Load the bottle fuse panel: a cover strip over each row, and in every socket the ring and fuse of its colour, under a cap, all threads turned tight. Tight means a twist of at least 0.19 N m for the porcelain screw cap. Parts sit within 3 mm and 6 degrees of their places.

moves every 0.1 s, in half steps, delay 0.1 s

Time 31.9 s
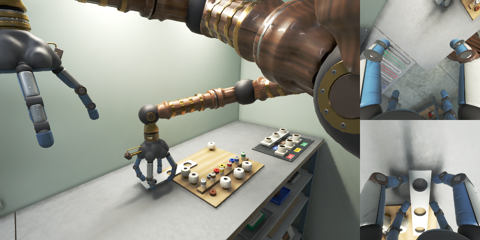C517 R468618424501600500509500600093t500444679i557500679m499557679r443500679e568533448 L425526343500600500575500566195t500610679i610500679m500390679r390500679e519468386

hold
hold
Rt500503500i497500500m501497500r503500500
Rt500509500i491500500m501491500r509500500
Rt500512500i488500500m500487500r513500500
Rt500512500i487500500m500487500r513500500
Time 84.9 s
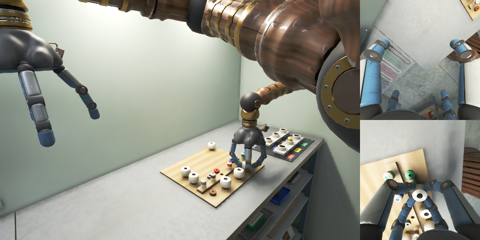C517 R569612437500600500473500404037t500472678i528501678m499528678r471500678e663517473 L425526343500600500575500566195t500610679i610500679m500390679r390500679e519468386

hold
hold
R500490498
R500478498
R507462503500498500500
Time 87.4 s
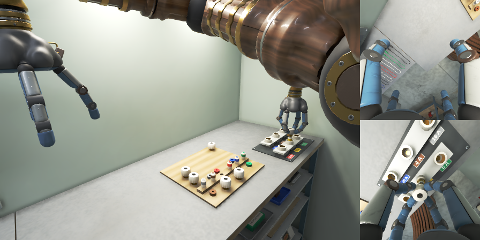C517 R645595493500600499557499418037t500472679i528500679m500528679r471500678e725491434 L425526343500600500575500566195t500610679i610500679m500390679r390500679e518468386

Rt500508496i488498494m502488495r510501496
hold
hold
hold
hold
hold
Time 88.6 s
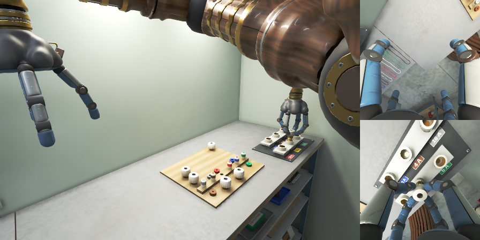C517 R646599493500600500558500419037t500471679i528500679m500529679r471500678e725494434 L425526343500600500575500566195t500610679i610500679m500390679r390500679e518468386

hold
Ri487499494r511500495
hold
hold
R501512496
R501526496500506500500
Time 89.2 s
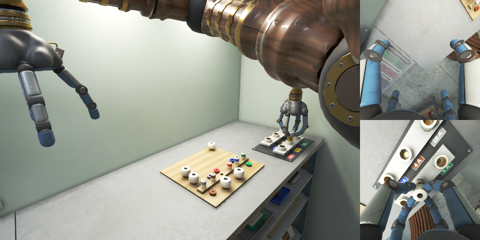C517 R646601493500600500558500419037t500471679i528500679m500528679r471500678e725495434 L425526343500600500575500566195t500610679i610500679m500390679r390500679e518468386

R500520498500538500500
R500504500500574500500e495508507
R500500498500592500500t500510496i486499494m501486494r513499495
R500500498502594498500t500511495i484499493m501485493r514499494
R500500498502594498500t500512494i482499491m500483491r516499492e500510502
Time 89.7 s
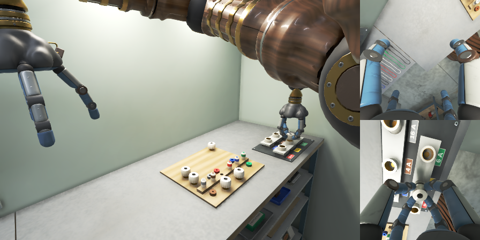C517 R646603493500600500497500400037t500472678i528500679m501528679r471500678e725499434 L425526343500600500575500566195t500610679i610500679m500390679r390500679e518468386

R500500498500594500500m500483492
R500500498500592500500e500510502
R500500498500592500500
R500498498500594500500e500510502
R500498498500594500500
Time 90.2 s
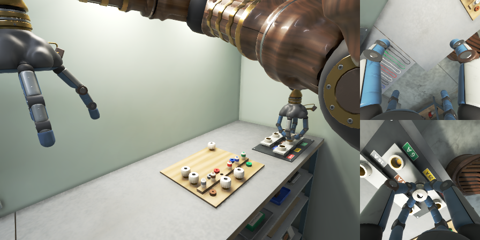C517 R646603493500600500420500440037t500472678i528500679m500528678r472500678e726501434 L425526343500600500575500566195t500610679i610500679m500390679r390500679e518468386

R500500498502594500500e495512505
R500500498502594500500
R500500498500592500500
R500500498500592500500e497514504
R500500498500594500500
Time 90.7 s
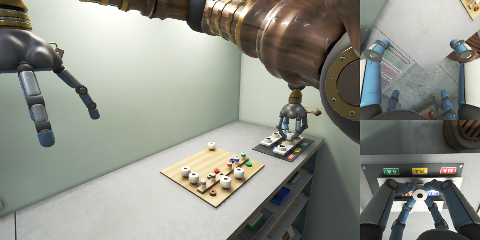C517 R646604493500600500403500525037t500472678i528500679m501528678r472500678e726504433 L425526343500600500575500566195t500610679i610500679m500390679r390500679e518468387

R500500498500594500500e497510504
R500500498500594498500
R500500498500592498500
R500500498502592500500
R500500498502594500500e498516502
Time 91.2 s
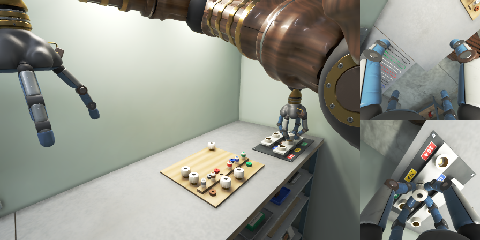C517 R646604493500600500459500591037t500471678i528500679m500528678r472500678e727508432 L425526343500600500575500566195t500610679i610500679m500390679r390500679e518468386

R500500498500594500500
R500500498500592500500
R500500498500592500500e498514502
R501500496500594498500
R501500496502594498500
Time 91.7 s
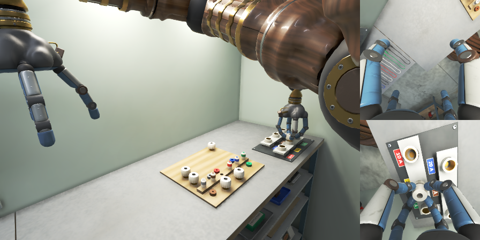C517 R646604493500600499546500589037t500471678i528500678m500528678r472500678e727512432 L425526343500600500575500566195t500610679i610500679m500390679r390500679e518468386

R500500498502594500500e498520500
R500500498500594500500
R501500496500592500500t500506497i491500496m500492496r508500496
R500500498500592500500t500501500i499500500m500499500r501500500e501522496
R500500498500580500500t500499500i501500500m500501500r499500500
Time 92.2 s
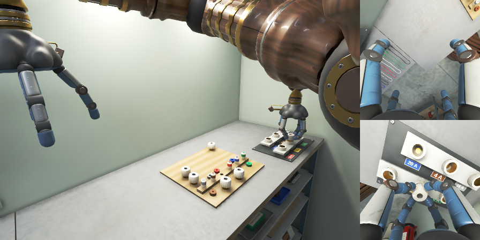C517 R646604493500600500598500520038t500471678i529500679m500529679r471500678e728518430 L425526343500600500575500566195t500610679i610500679m500390679r390500679e518468386

R501500496500514498500t500498500i502500500m500501500r499500500
R501500496500444498500i502500500m500502500r498500500e497490507
R500498498500412500500t500498500i502500500m500503500r498500500e496478509
R498498498500406502500t500495500i505500500m500506500r495500500
R500496498500406500500i505500500e499480506
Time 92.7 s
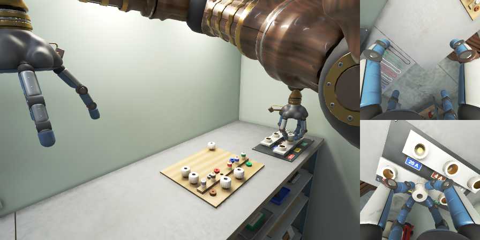C517 R646604493500600500582500558046t500467679i532500679m500532679r467500678e727515431 L425526343500600500575500566195t500610679i610500679m500390679r390500679e518468386

R501496496500406500500
R499498496500406500500e494484509
R498498498500408500500m500501500
R500496498500408500500r499500501e494480509
R500498498500406500500
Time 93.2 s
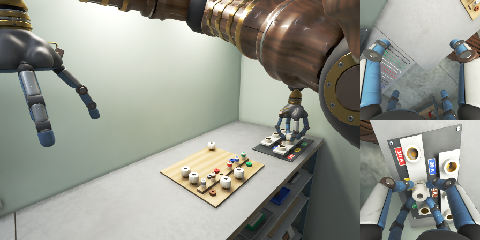C517 R646604493501600500506500600052t500464679i536500679m500536679r464500678e727510432 L425526343500600500575500566195t500610679i610500679m500390679r390500679e518468386

R500498498500406500500
R500498498500408500500e495488507
R500498498498408500500
R499498496498408500500e494484509
R499498496500408500500
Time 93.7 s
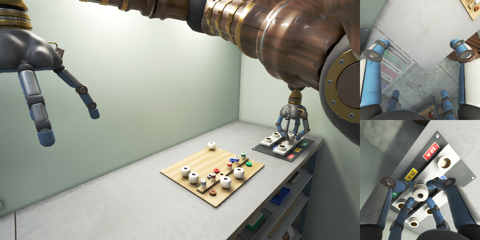C517 R646605493500600499426501567052t500464679i536500679m500536679r463500679e726506433 L425526343500600500575500566195t500610679i610500679m500390679r390500679e518468386

R500496498500406500500
R500496498500406500500e495486507
R500498498500408500500
R501498496500408500500
R500498498500408500500e492490509
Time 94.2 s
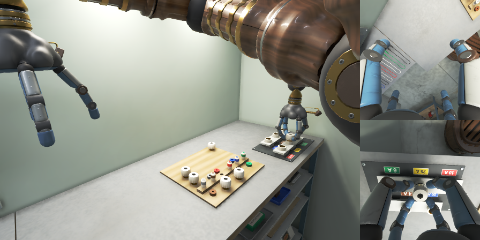C517 R646604493501600500401500484052t500464679i536500679m500536679r463500679e726503434 L425526343500600500575500566195t500610679i610500679m500390679r390500679e518468386

R500496498500408500500
R498496498500406500500
R499498496500406500500e497492504
R501498496500408500500
R501498496500408500500t500502500i497500500m500497500r504500500e495494505
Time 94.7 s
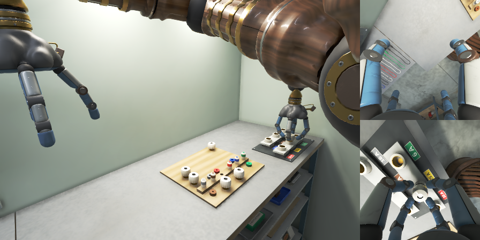C517 R646604493501600500451500413052t500464679i536500679m500536679r463500679e725500434 L425526343500600500575500566195t500610679i610500679m500390679r390500679e518468386

R500496498500406500500t500508500i495500500m500492500r506500500
R500498498500406500500t500510500i495500500m500490500r506500500e492492509
R498498498500430500500t500505500i495500500m500495500r506500499
R498498498500468500500t500499500i495500500m500499500r506500500
Rt500502499i498500499m501497498r502500499
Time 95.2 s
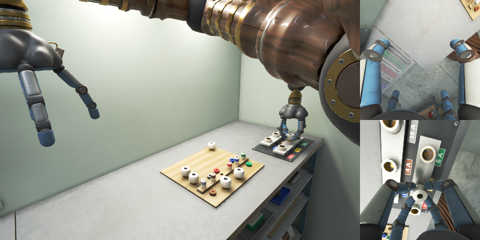C517 R646604493501600500517499402040t500470679i530500679m500530680r470500679e724498435 L425526343500600500575500566195t500610679i610500679m500390679r390500679e518468386

Rt500507497i493500497m501490496r507500497
Rt500512495i487500493m500484493r514500493
R500498498500522500500t500513494i483500491m500480491r518500491
R500496498502558500500t500511495i486500493m500484492r515500492e500506500
R500496498502584500500t500508496i490500495m500487494r512500494
R500496498500594500500t500510496i488500494m500485493r513500494e500510502
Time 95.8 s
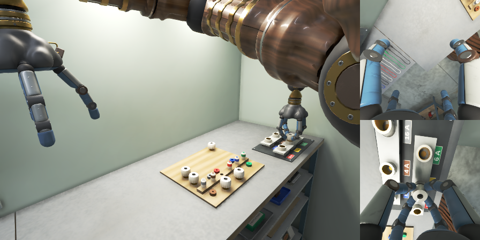C517 R646605493500600500488500401036t500472679i528500678m500528679r472500678e725499434 L425526343500600500575500566195t500610679i610500679m500390679r390500679e518468386

R500496498500594500500t500511495i486500493m500483492r515500493
R501498496500592500500t500512494i484501492m499481491r516500492e497510504
R501496496500594500500
R500496498500594500500
R500496498500592498500e500510502
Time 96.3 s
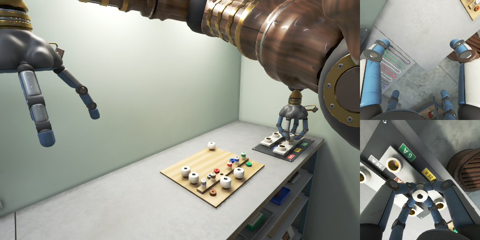C517 R646605493500600499415500448036t500473678i528500678m500528679r472500678e726502434 L425526343500600500575500566195t500610679i610500679m500390679r390500679e518468386

R500496498502594498500
R500496498502594500500e495510505
R500496498500592500500
R500498498500592500500
R500496498500594500500e497512504
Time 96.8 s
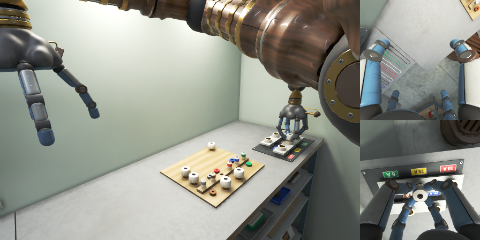C517 R646605493500600500406500533036t500473678i528500678m500528679r472500678e726505433 L425526343500600500575500566195t500610679i610500679m500390679r390500679e518468386

R500496498500594500500
R500496498500594498500
R500498498502594498500e500516500
R500498498502592500500
R500496498500592500500e498518502
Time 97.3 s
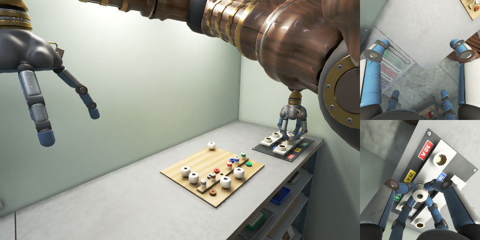C517 R646605493500600500468500595036t500472679i528500678m500528679r472500678e727509432 L425526343500600500575500566195t500610679i610500679m500390679r390500679e518468386

R500496498500594500500
R500498498500594500500e498514502
R500498498500592500500
R500498498500592498500t500513494i485502493
R500496498502594498500e498516502
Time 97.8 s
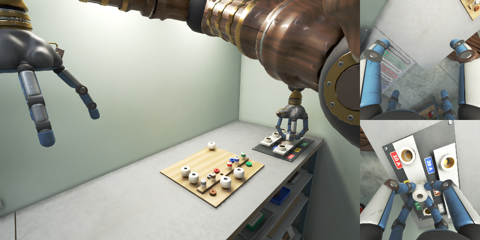C517 R646605493500600499553500585036t500472679i528500678m500528679r472500678e727514431 L425526343500600500575500566195t500610679i610500679m500390679r390500679e518468386

R500498498502594500500
R500498498500594500500t500507497i492501497m500490496r508500497
R500496498500594500500t500499500i500499500m500499500r501500500e496520501
R500498498500580498500i501500500m500501500r499500500
R500498498500512500500t500499500i502500500m500501500r499500500
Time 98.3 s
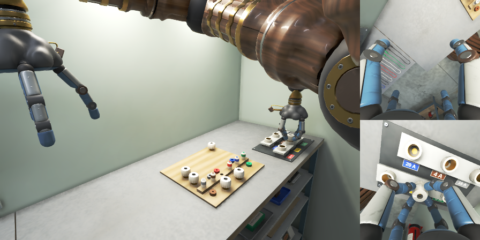C517 R646605493500600500599500512038t500470679i529499678m500529679r471499679e727519430 L425526343500600500575500566195t500610679i610500679m500390679r390500679e518468386

R500498498500442500500t500499499i502501499m500502499r498500499e497486507
R501498496500412500500t500498499i503500499m500503499r498500499
R499498496500406500500t500494499i505500500m500506499r494501499e496476509
R499498496500406500500t500494500m500506500
R500496498500406500500t500496500i504500501
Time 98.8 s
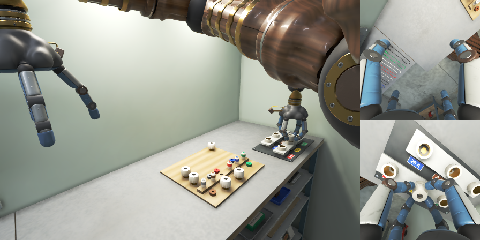C517 R646605493501600500576500565048t500466678i533500678m500533678r466500678e727514431 L425526343500600500575500566195t500610679i610500679m500390679r390500679e518468386

R500498498500408500500t500499501r499500501e494484509
R498498498500408500500
R498496498500406502500e494480509
R501498496500406502500
R501498496500408500500
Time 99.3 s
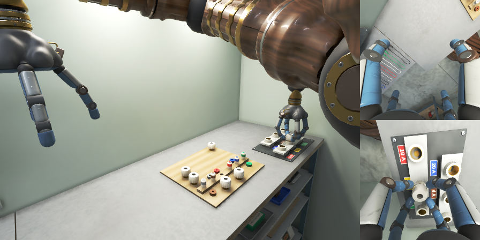C517 R646605493500600500496500600053t500463679i536500678m500536678r464500679e727509432 L425526343500600500575500566195t500610679i610500679m500390679r390500679e518468386

R501496496500408500500e492488509
R500498498500408500500
R498498498500408500500e492486511
R498500498500406500500
R500496498500406500500e494488509
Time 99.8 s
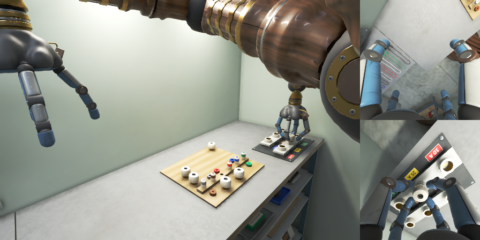C517 R646605493500600500420500560053t500463679i536500678m500536678r464500679e726506433 L425526343500600500575500566195t500610679i610500679m500390679r390500679e518468386

R500496498500408500500
R501496496500408500500e492488509
R501498496500408500500
R500498498500406500500e492486509
R500498498500406500500
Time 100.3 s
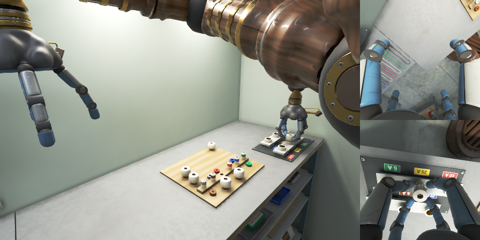C517 R646605493500600499403500475053t500463679i536500678m500536678r464500679e725502434 L425526343500600500575500566195t500610679i610500679m500390679r390500679e518468386

R498496498500408500500
R499498496500408500500e492492509
R500498498500408500500
R500498498500408500500
R500498498500406500500e497492504
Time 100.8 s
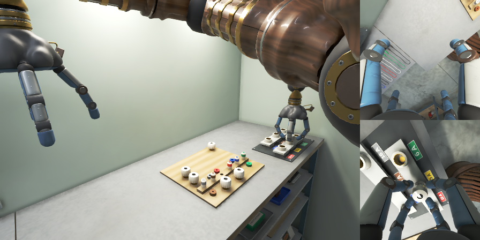C517 R646605493501600499459500409053t500463679i536500678m500536678r464500679e725500435 L425526343500600500575500566195t500610679i610500679m500390679r390500679e518468386

R501496496502406500500
R499496496500408500500t500506500i495500501m500495501r506500500e497492504
R498496498500408500500t500511500i490500501m500490501
R500498498500414500500t500506500i494500500r506500500e492494509
R500498498500446502500t500505499i493500499r506500499
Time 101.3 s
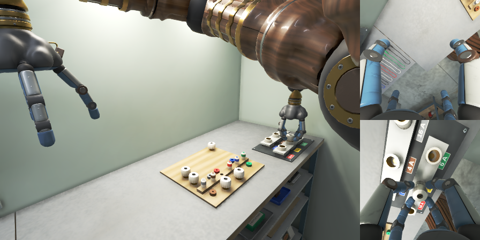C517 R646605493501600500545500411041t500470680i530500680m500531680r468500679e724497435 L425526343500600500575500566195t500610679i610500679m500390679r390500679e518468386

Rt500504498i495500498m501496497r504500498
Rt500508496i489500495m502489494r509500495
Rt500510495i487500494m502486493r512501494
R501498496500506500500
R501496496500540498500t500509496
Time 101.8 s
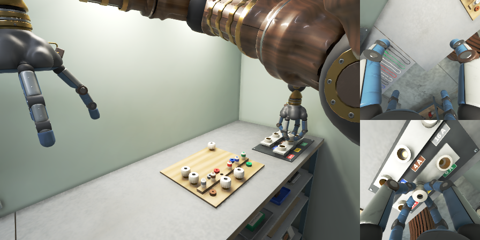C517 R646605493500600500558500418037t500472679i528500679m499529679r471500678e724497435 L425526343500600500575500566195t500610679i610500679m500390679r390500679e518468386

R501496496500576498500m501487494r511500495e500506502
R500498498500590500500i487500494m500486493r512500495
R500498498500594500500t500511495i485500493m500484492r513499494e500508502
R500496498502594500500t500512494i483500492m500482491r515499493
R500496498502592500500r516499492
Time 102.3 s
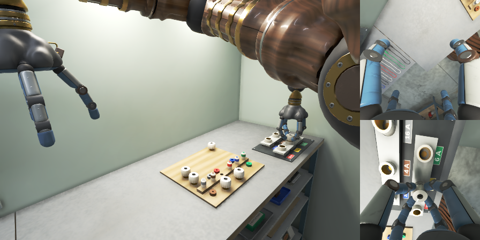C517 R646605493500600500488500401036t500472678i528500679m500528679r471500678e725499435 L425526343500600500575500566195t500610679i610500679m500390679r390500679e518468386

R500498498500592500500e500510502
R500498498500594500500
R498496498500594500500e497510504
R498496498500594500500
R500498498500594500500
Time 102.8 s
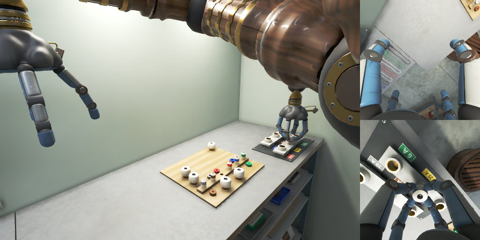C517 R646606493500600500415500448036t500473678i528500679m500528679r472500678e725502434 L425526343500600500575500566195t500610679i610500679m500390679r390500679e518468386

R500498498500592500500e497510504
R500496498500592498500
R500498498502594498500
R500498498502594500500e500514500
R500496498502594500500
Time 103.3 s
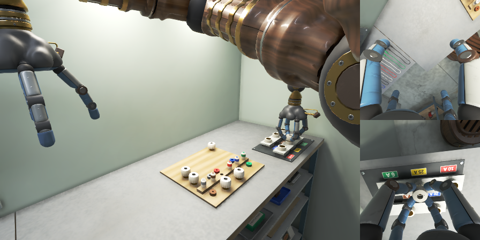C517 R646606493501600500406501534036t500473678i528499679m500528679r472500678e726505433 L425526343500600500575500566195t500610679i610500679m500390679r390500679e518468386

R500498498500592500500
R500498498500592500500e500516500
R500496498500594500500
R500498498502594498500
R500498498502594498500e498518502
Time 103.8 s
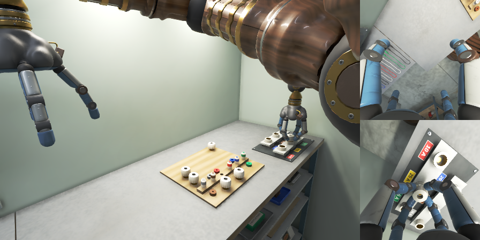C517 R646606493500600499468501595036t500472678i528499679m500528679r472500678e727510432 L425526343500600500575500566195t500610679i610500679m500390679r390500679e518468386

R500498498500592500500
R500498498500592500500e498516502
R500498498500594498500
R500498498502594498500i483501491r515499493e495518503
R500498498502594500500
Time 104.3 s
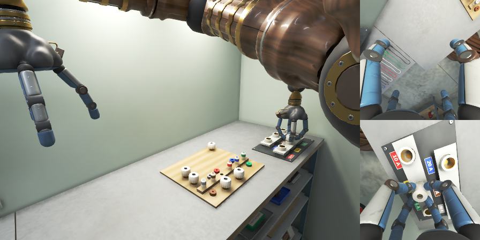C517 R646606493501600499554500584036t500472678i528499679m500528679r472500678e727514431 L425526343500600500575500566195t500610679i610500679m500390679r390500679e518468386

R500498498500592500500e498520500
R502498498500592500500t500506497i491500496m500491496r508500497
R500498498500594498500t500499500i500499500m501500500r501500500e498522500
R501498496500580498500i501500500m500501500r499500500
R501498496502514500500t500499500i501500500m500502500r499500500
